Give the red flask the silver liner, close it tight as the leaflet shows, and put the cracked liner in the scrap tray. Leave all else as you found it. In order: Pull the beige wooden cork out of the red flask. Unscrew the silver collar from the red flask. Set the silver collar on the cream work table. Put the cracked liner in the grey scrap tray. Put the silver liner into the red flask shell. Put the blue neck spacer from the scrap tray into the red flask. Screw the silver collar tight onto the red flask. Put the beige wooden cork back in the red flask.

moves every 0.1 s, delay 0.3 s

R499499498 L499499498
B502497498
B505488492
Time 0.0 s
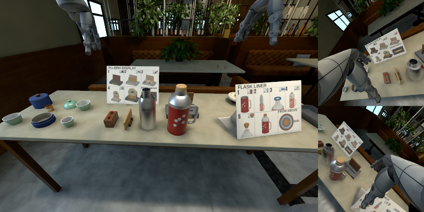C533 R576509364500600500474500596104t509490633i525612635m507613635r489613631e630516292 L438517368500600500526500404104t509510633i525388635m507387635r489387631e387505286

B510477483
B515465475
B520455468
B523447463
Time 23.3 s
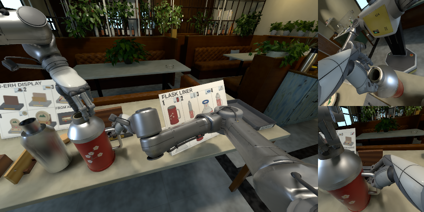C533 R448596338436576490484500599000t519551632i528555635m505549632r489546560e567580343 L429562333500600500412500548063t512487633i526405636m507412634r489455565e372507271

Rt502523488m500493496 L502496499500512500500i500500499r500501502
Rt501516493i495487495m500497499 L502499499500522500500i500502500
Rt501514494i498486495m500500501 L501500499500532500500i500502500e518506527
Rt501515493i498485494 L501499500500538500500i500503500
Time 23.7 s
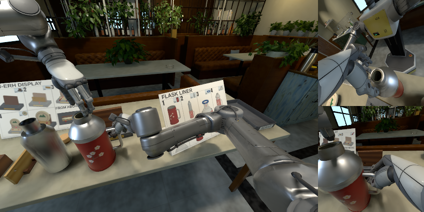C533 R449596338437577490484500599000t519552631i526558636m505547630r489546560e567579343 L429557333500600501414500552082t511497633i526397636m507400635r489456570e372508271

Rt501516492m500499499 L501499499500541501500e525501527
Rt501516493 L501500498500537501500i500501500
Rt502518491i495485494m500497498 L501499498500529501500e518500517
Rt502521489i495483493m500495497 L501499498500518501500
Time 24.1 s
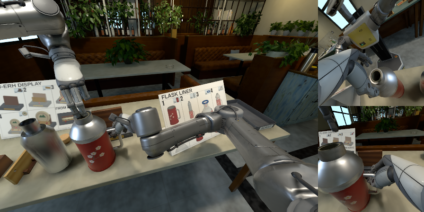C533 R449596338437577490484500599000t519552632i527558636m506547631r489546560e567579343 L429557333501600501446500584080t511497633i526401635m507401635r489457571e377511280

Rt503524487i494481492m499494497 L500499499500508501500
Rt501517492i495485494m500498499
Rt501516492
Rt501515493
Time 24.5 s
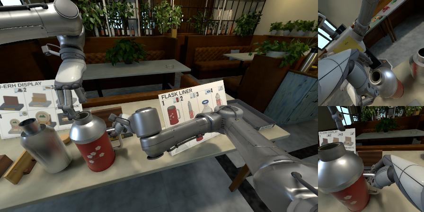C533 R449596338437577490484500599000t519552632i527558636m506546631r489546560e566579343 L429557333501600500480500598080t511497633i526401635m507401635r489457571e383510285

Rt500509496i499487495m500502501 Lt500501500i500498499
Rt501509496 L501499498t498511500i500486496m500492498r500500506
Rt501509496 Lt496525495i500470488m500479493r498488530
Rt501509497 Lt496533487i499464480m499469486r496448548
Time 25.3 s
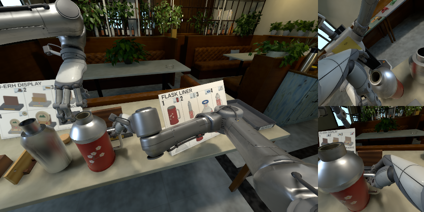C533 R449596338437577490484500599000t519552632i526559636m506547631r489546560e567579343 L429558333500600500480500598104t507523627i525367619m507374625r486426617e383510286

Lt500503496r501491494
Rt502510495i497488495m500499500
Rt503514493i496485494m499497499 L500501499t500498501i500504503m500503503r500503503
L500505498t501493504i500507507m500507507r500509509
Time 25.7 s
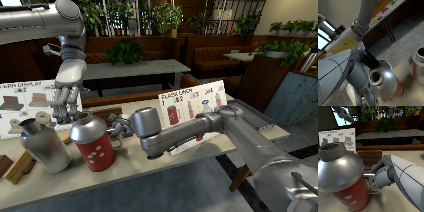C533 R449596338437577490484500599000t519552632i526559637m506547631r489546560e567579343 L429557333500600500480500598104t506539615i525358612m506358612r489362612e383510286

Rt501515493 L499510497t501492508i500510509m500510509r500511511
Rt501517493i496485494m501496498 L498515496t501489509i500511509m500511509r500510509
Rt502520491i496483493m501494496 L498519496t500497504i500505504m500505504r500504504e497508502
Rt502523489i495482492m500493495 L499520497t500496503i500504504m500504504r500503502
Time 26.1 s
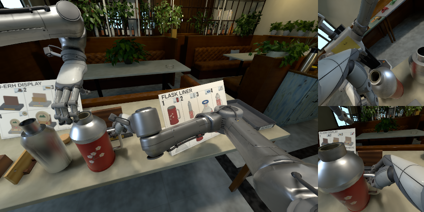C533 R448596338437577490484500599000t519551632i526558636m505547631r489546560e567579343 L429559332500600500480500598104t506535618i525363617m506362617r489365616e383511286

Rt502519491i495483493m499495497 L500520498i500503503m500503503
Rt502522488i495482492m500493495 L500521498t500497502
Rt502524487i497479491 L500521498t500498501
Rt502524487m499495497 L500520499t499499500i500503501m500501500
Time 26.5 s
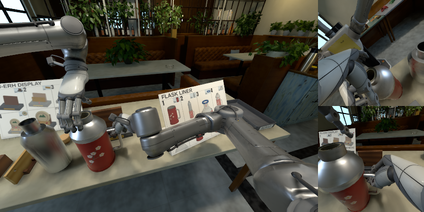C533 R448596338437577490484500599000t519552632i525559637m505546631r489546560e567579343 L428567332500600500480500598104t507528625i525371624m506371625r489372622e381514286

Rt502524487 L500520499t500503498i501500500e500509505
Rt502524487 L501519499t500500499i500499500
Rt502524487 L501515498t499495502i500503501m500502501
Rt502524487 L501510499t500499500i499500500m500500501
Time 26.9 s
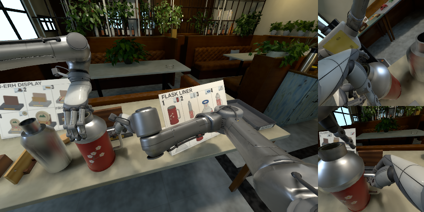C533 R448596338437577490483500599000t519552632i518561637m506544630r489546560e567579343 L428576332500600500480500598104t507525626i525375626m506373626r489372622e379518287

Rt502524487 L501505499i500499500
Rt502524487 Li500498499m500499500
Rt502524487
Rt502524487
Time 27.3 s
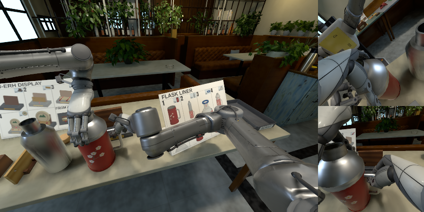C533 R448596338437577490483500599000t519552632i518561637m506544630r489546560e567579343 L428582332500600500480500598104t507523627i524375627m506374627r489372622e379521288

Rt502524487
Rt502524487 Lt500496501i500503502m500504502r500504503
Rt502524487 Lt501495502i500504503m500505504r500505504
Rt502525487 Lt501495502i500504503m500505503r500505504
Rt502525487 Lt500496502i500504503m500505503r500506504
Rt502524487 Li500505503m500505503r500507503
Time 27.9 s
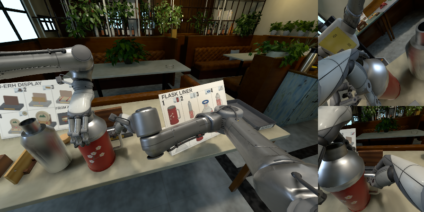C533 R448596338437577490483500599000t519552632i518561637m506544630r489546560e567579343 L428582332500600500480500598104t507522627i525375627m506376628r489375624e379521288

Rt502525487 Li500505503m500505503r500507503
Rt502525487 Lt500501500i500505503m500505503r500506503
Rt502525487 Li500505503m501500500
Rt502525487 Li500505503m500499499r500499499
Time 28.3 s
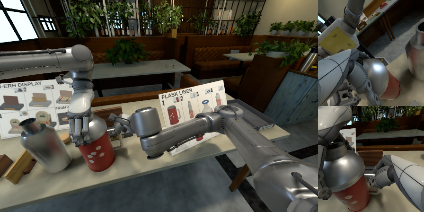C533 R448596338437577490483500599000t519552632i518561637m506544630r489546560e567579343 L428582332500600500480500598104t508517629i525381631m506382632r489383629e379521288

Rt502525487 Lt500491503i500504501m500503501r500501500
Rt502525487 Lt500478505i499511503m500508502r500502501
Rt502525487 Lt501467505i499519504m500511502r500504501
Rt502525487 L501500499500496500500t500465504i498521504m500511501r500505501
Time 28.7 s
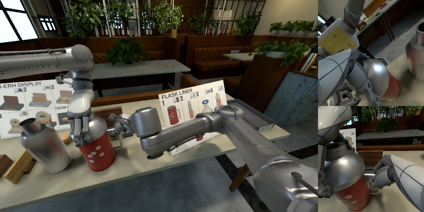C533 R448596338437577490483500599000t519552632i518561637m506544630r489546560e567579343 L428582331500600500480500598104t508519629i525383633m507383633r489385630e379521288

Rt502525487 L501501499500489500500t500466504r500505501
Rt502525487 L501501498500483500500t500467504m499512501
Rt502524487 L500500497500480500500t500468504e492498492
Rt502524487 L500500497499479500500t500469503m499514502r500506502
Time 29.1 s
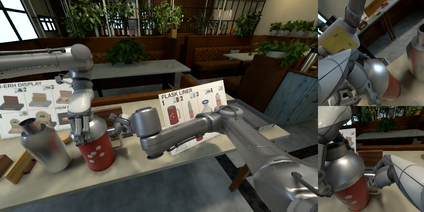C533 R448596338437577490484500599000t519552632i518561637m506545630r489546560e567579343 L428582331500600500477500597104t508514630i526385634m507384634r489386630e378521288

Rt502524487 L500500497499478500500t500469503
Rt502524487 L500500497499478500500t500469503r501507502
Rt502524487 L500500497498479499500t500470503i497519504m499515502r501508502e491499489
Rt502524487 L501501497498479499500t500470503r501509502
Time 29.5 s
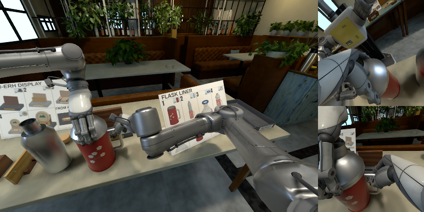C533 R448596338437577490483500599000t519552632i518561637m506545630r489546560e567579343 L429582331500600501453499588104t508513631i526385633m507383634r488385630e375520284

Rt502524487 L501501497499479499500t500470503
Rt502524487 L501501498499484499500t500470502i497520504r502509502
Rt502524487 L501501499498492499500t499470502
Rt502524487 L501501499498497499500t499471502
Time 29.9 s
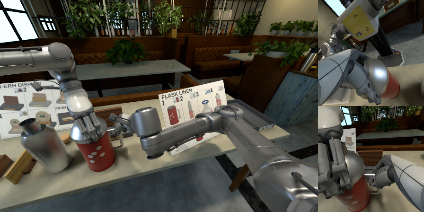C533 R448596338437577490483500599000t519552632i518561637m506545630r489546560e567579343 L429582331499600502429498571104t508513631i526385633m507382634r488384630e371519279

Rt502524487 Lt499471503m500516502
Rt502524487 Lt499471503
Rt502524487 Lt499486503i498510503m500508502r501504501
Rt502524487 L500500499t500499500i500499500m499500500r500499500
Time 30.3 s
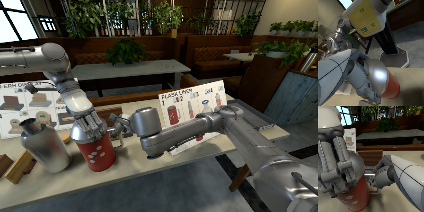C533 R448596338437577490483500599000t519552632i518561637m506545630r489546560e567579343 L429582330499600501422498562104t508513632i526384633m507382634r488384630e369518276

Rt502524487 Lt500499500m500499499
Rt502524487 L500499499t500499500i500500499m500499499r500499499
Rt502524487 Lt500500501i500500499m500499499r500499499
Rt502524487 L501498499i500499499m500499499r500499499
Rt502524487 L501496499t500503499i500495497m500496497r500495497
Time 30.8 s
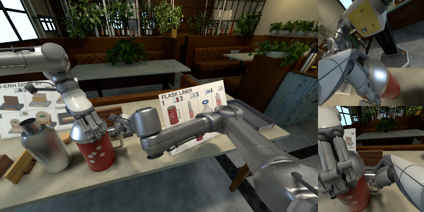C533 R448596338437577490483500599000t519552632i518561637m506545630r489546560e567579343 L429582330499600501422499562104t508515631i526382632m507381633r488383630e369519276

Rt502524487 L501493499t499507495i499491494m500494495r500493495
Rt502524487 L501488499t499511493i499489492m500492493r501493495
Rt502524487 L501482499t499507496i499491494m500493495r501493495e504492500
Rt502525487 L501475498t500502499i499496497m500497498r500497497e505489499
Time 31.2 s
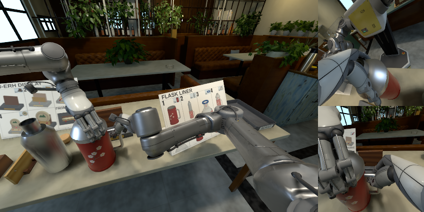C533 R449596338437577490483500599000t519552632i518561637m506544630r489546560e567579343 L429581330500600500422500562104t508517631i526381631m507379631r488381629e369519276

Rt502525487 L501470499i499500500m500501500r500499499e506488499
Rt502525487 L501469499i500502502m500502502e506490500
Rt502524487 L501470499i500503502m500502501e506490500
Rt502525487 L501473499t500501500i500503502
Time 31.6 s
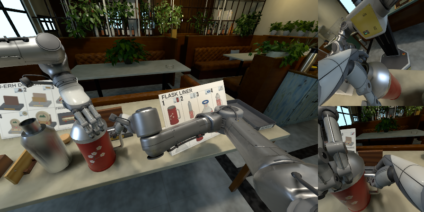C533 R449596338437577490484500599000t519552632i518561637m506544630r489546560e567579343 L429574330500600500422500562104t507524626i525369623m507370625r489372622e370515275

Rt502525487 L501478499
Rt502525487 L500484499i500501501
Rt502525487 L501489499
Rt502525487 L501494499
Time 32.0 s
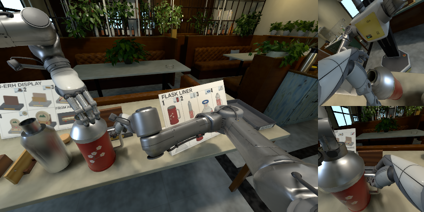C533 R449596338437577490483500599000t519552632i518561637m506544630r489546560e567579343 L429562330500600500422500562104t507524626i525372625m507373626r489373622e372510273

Rt502525487 L501497499
Rt502525487
Rt502525487
Rt502525487
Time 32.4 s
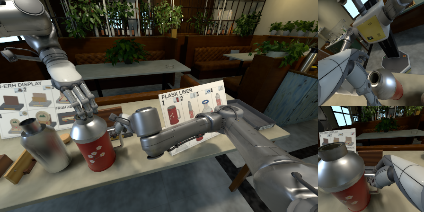C533 R449596338437577490483500599000t519552632i518561637m506544630r489546560e567579343 L429557330500600500422500562104t507525626i525373626m507373626r489373622e372509273

Rt502525487 Lt500499500i500501501m500500501
Rt502525487 Lt500497502i500504504m500502502r499510503
Rt502525487 Lt501492504i501508506m500507505r498545502
Rt502525487 Lt502487506i501512507m500511507r499576476
Rt502525487 Lt501489505i501512506m500511507r501566450
Rt502525487 Li500506503m500508504
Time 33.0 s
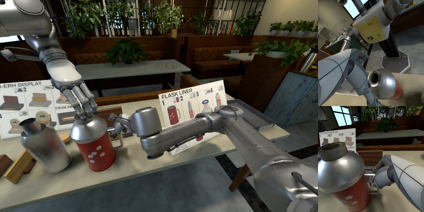C533 R449596338437577490484500599000t519552632i518561637m506544630r489546560e567579343 L429557330500600500422500562104t507523627i525375628m507374628r488380625e372509273

Rt505524487
Ri503478492 Lr501501493
Rt505523487i503479492 Lr501500494
Ri500479491 L502500500t501494501i500503501m500503500
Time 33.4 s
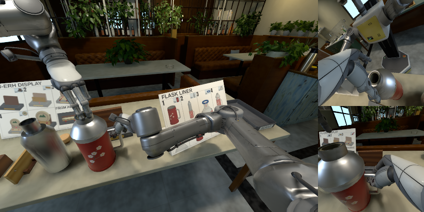C533 R449596338437577490484500599000t519552632i518561637m506544630r489546560e567579343 L429557330500600500422500562104t509511633i526387635m507387635r488456578e372509273

Rt504519489i496481492m500497498 L503503501t501491501i500506500m500507500
Rt505521489i497480492m500496498 L504507502t502489500i500509500m500510500
Rt505523488i500478491 L506511503t502490500i500509499m500511500
L506514502t502490500i500509500m500510500e503504507
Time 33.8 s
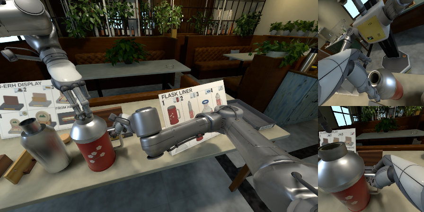C533 R449596338437577490484500599000t519552631i522561637m506545630r489546560e567579343 L429558331500600500422500562101t509506634i525390636m507389635r489456572e372509273

Rt502525487m500496497 L504515501t501495500i500505500m500510500
Rt502524488i500477491 L502512500t501495500i500505500m500505500
Rt502524487 L501508499i500505500m500504500
Rt502521490i498479491m499498499 L501504499t500498500i500501500m500501500
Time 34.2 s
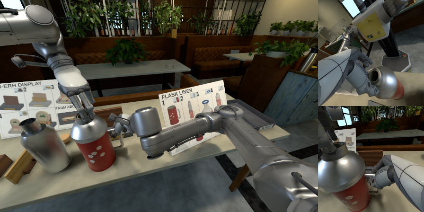C533 R448596338437577490483500599000t519552632i521560637m505545630r489546560e567579343 L431563332500600500422500562075t511493634i525402635m507403635r489456571e373511275

Rt501515493i496483493m500500501 L501501498t500491500i500504500m500506499r500500498
Rt501518492i495483493m500497499 Lt500499500i500501500m500501500r500501500
Rt502522489i494483493m500493495 Lt500502500i500502500r500500501
Rt503524487i493481491m499492494 Lr500500501
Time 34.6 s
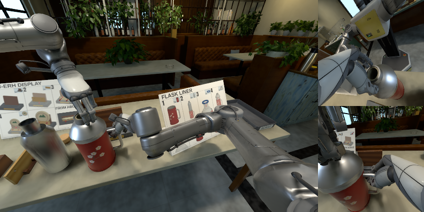C533 R449596338437577490484500599000t519552632i527558637m505546631r489546560e567579343 L431566332500600500422500562067t512490634i525406635m507408635r489456571e373512276

Rt502520490i494481492m498493495 L500499499t501496500i500504500m500504500
Rt501515493i496483493m499498499 L498499497t501495500i500505500m500505500
Rt501516492m500497498 Lt501495500i500505500m500505500
Rt502519490i496481492m499495497 L499499497t501496500i500505500m500505500
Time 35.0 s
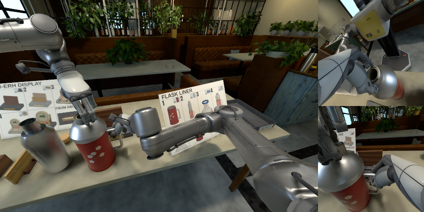C533 R449596338437577490484500599000t519553632i526559637m506545630r489546560e567579343 L431566332500600500422500562065t512489634i525409635m507409635r489457572e372512276

Rt502522488i496479491m499493496 Lt501496500i500505500m500505500
Rt501515493i497483493m499498499 Lt500501500i500505500m500501500
Rt501515493 Li500505500
Rt501515493 Lt500494499i500502499m500503499
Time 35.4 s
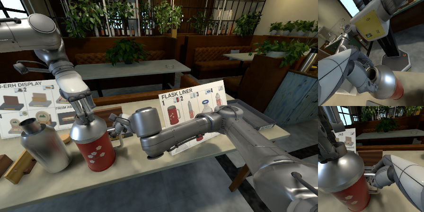C533 R449596338437577490484500599000t519553632i525560637m506545630r489546560e567579343 L430566331500600500422500562053t513484634i525416635m507415635r489457571e372512275

Rt502518492i497481493m500496498 Lt501481498i499508499m500509498r500500497
Rt502521490i496480492m500494497 Lt503469493i499514497m500515496
Rt503524487i495479491m500492495 Lt503467492i499516497m500516496r500500497
Rt502522489i495482492m500493496 Lt503467491i498518496m500518495r500500497
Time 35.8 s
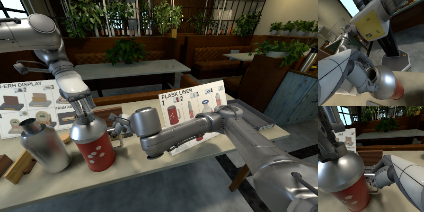C533 R448596338437577490484500599000t519552632i525559637m505546631r489546560e567579343 L430566331500600500422500562051t513484634i525418635m507416635r489457571e372512275

Rt503523488i498479491 L501499499500495500500t503467492r500500497
Rt503525487i498478491m499494496 L501499499500487500500t503467491m499518495r500500497
Rt503525487 L501499498500475500500t503467491r500499497e490494482
Rt503524487m499494496 L501499498501464500500t503467491r500499497
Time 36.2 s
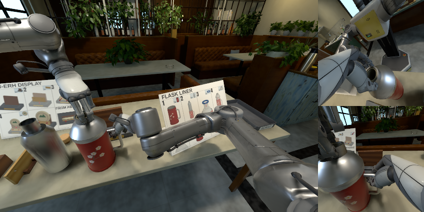C533 R449596338437577490484500599000t519552632i523560637m506545630r489546560e567579343 L430566331500600500421500562048t513482634i526419635m507417635r489457567e372512275

Rt503524488 L500498498501454500500t503467491r500499497e484488463
Rt503524488 L500498499501448500500t503467491
Rt503524488i493479491 L500498499501445500500t502467491r500499498e490481456
Rt503524487m499493495 L500499499501444500500t502467491
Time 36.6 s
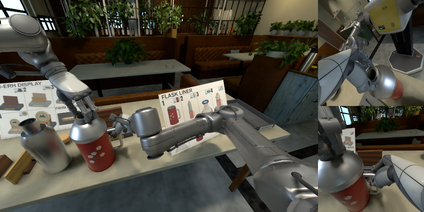C533 R449596338437577490484500599000t519553632i527559637m506545630r489546560e567579343 L431566331499600500404499526048t513482634i526419635m506417635r489456563e368510267

Rt503524487i492479491 L500499499501447500500t502467491r500498499e504471463
Rt503524487m499491495 L501500499501453500500t502467491m500517495
Rt504524487m499491494 L502500499501456500500t502467491
Rt504524487i491480491 L502500498501458500500t502466491
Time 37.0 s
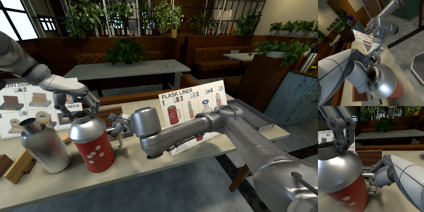C533 R449596339437577491485500599000t519553632i530556636m506546631r489546560e567579344 L430566331499600499413499451048t513482634i526420635m506418635r489454561e364502250

L502500498501458501500t502466491e507491498
L501499499501457501500t502466491e503501509
L501499500501451501500t502466491
L501499500501446501500t502466491
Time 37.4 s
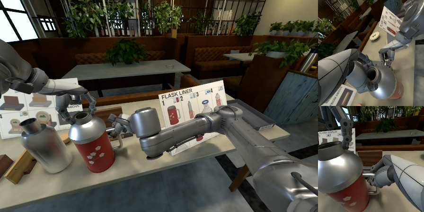C533 R448596338437577490484499599000t519553632i528557636m506546631r489546560e566580344 L430566331501600498458499409048t513482634i526420635m507418635r489453560e369490240

L502499499500444502500t502466491e544470532
L502499500500443502500t502466491
L502499500500442502500t502466491e562468537
L501499499500443502500t502466491
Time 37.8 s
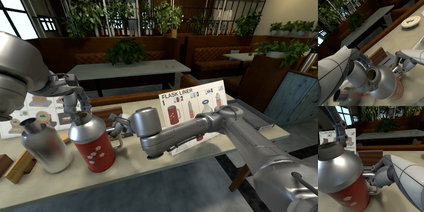C533 R448596338437577490484499599000t519553632i528557637m506545631r489546560e567579344 L430566331502600499528499404048t513482634i526420635m507418635r489453560e374487245

L501499499499443502500t502466491e563482535
L501499499499443502500t502466491
Ri492478490m499491494 L502499499499447502500t502466491
L502499499499453502500t502466491
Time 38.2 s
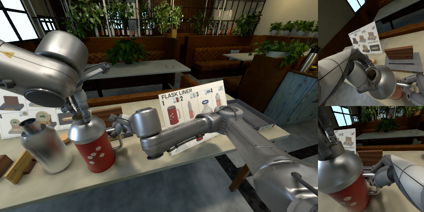C533 R448596338436577490483499599000t519553632i528557636m506546631r489546560e567580343 L430566331502600500589499454048t513482634i526420635m507418635r489453560e396475258

L501499498499463501500t502466491
L501499498499473501500t502467491
Rt506525486 L501499498499485501500t502467491
Rt506525486 Lt502467491
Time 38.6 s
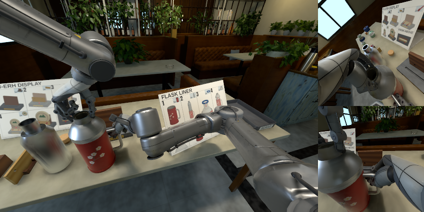C533 R448596338436577490484499599000t519553632i528557637m506545630r489546560e567580343 L430565331501600501597499524048t513482634i526420635m507418635r489453560e414472269

Rt506525486 Lt502467491
Rt507524486 Lt502467491
Rt507525486 Lt501475495i498513498m500513497
Rt507525486 Lt500491499i499504499m500505499
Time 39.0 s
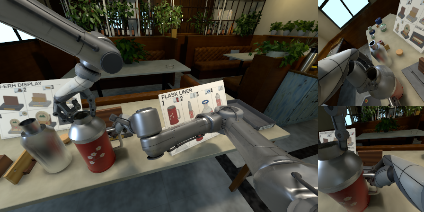C533 R449596338436576490484500599000t519553632i527557637m506545630r489546560e567580343 L430565331500600501591500542048t513482634i526419635m507417635r489453560e418473272

Rt507525486i492477489 Lt500501500i500500499m500500499
Rt507525486 L501498498i500500499m500500499
Rt507525486 Lt500501500i499500500m500500499
Rt507525486 L501497499t500501500i500500501m500501500
Rt507525486i492477489 L501497499500502500500t500503499i500498500m500498500
Rt508525486 L501498499500509500500t499506500i500494500m500494500r500501503
Rt508525486 L501499498500519500500t499507500i499490500m500490500r500503506e494498494
